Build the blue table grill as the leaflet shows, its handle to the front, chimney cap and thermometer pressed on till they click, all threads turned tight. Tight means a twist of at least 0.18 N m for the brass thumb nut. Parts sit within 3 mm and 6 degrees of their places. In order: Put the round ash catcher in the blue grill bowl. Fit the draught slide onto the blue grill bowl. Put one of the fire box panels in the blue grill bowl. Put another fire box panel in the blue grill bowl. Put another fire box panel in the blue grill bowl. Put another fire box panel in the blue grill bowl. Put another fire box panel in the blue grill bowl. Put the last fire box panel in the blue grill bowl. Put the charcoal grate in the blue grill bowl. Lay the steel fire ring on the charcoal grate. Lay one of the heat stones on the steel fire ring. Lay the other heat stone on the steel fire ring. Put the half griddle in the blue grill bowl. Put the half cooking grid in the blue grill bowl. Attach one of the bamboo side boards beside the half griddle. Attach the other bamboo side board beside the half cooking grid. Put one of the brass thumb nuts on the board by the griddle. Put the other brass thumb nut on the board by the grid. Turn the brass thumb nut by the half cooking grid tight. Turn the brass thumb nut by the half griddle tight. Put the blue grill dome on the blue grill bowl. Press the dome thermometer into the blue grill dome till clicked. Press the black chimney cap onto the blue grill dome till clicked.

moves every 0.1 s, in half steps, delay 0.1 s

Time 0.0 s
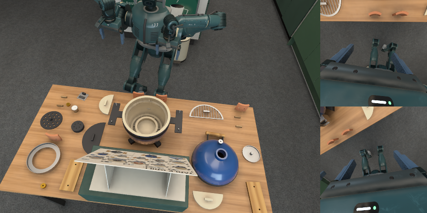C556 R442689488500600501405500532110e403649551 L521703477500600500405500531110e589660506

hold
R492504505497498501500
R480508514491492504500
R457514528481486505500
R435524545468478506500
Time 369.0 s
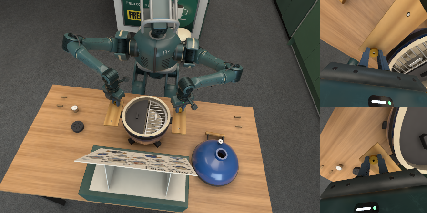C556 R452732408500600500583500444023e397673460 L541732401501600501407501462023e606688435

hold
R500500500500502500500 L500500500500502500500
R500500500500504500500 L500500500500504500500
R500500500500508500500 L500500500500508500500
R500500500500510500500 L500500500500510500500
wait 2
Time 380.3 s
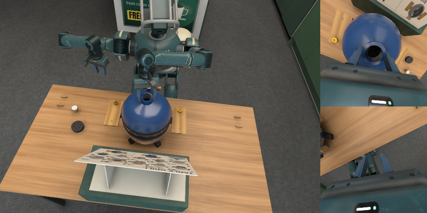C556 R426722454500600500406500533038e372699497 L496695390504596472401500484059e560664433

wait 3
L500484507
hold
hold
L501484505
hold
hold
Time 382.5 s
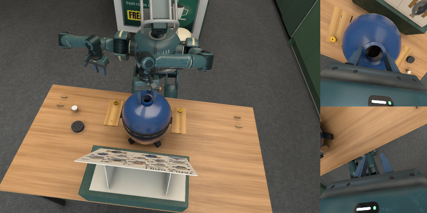C556 R426722455500600500406500533038e372699497 L497699391504597474401500484059e562666431

L504504505
L503504507
L504486505
hold
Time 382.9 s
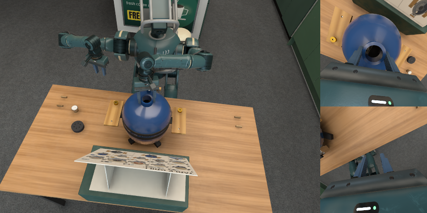C556 R425722455500600500406500533038e372699497 L496699390505597474401501484059e561666431

hold
L501488505
hold
hold
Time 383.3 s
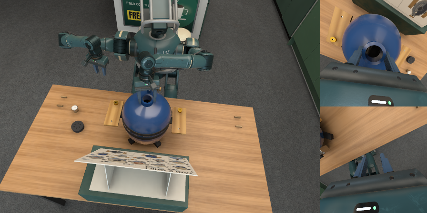C556 R426722455500600500406500533038e372699497 L497699391504596474401500483059e562666432

L500486504
hold
hold
L501484505
L501498503499500502519
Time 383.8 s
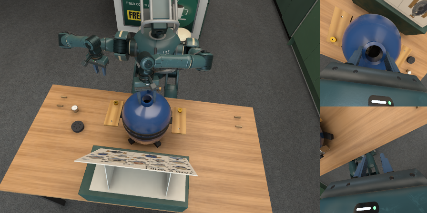C556 R426722454500600500406500533038e372699497 L497699390505596474401500483059e561666431

hold
hold
L500506500
hold
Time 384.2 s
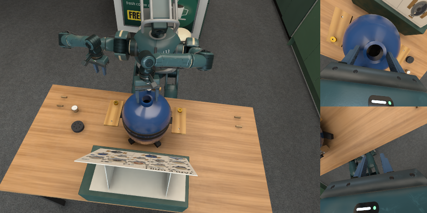C556 R426722455500600500406500533038e372699497 L497698391504596473401499483078e562666431

hold
hold
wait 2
L498502499
L499502497
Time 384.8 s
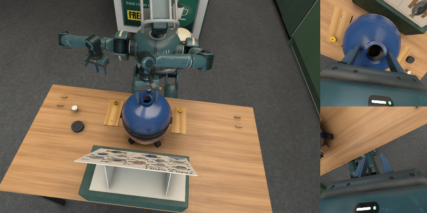C556 R426722455500600500406500533038e372699497 L497699391504596474401499483078e562666431

hold
hold
R498502499500500500522
R490508494500502500500 L502494501
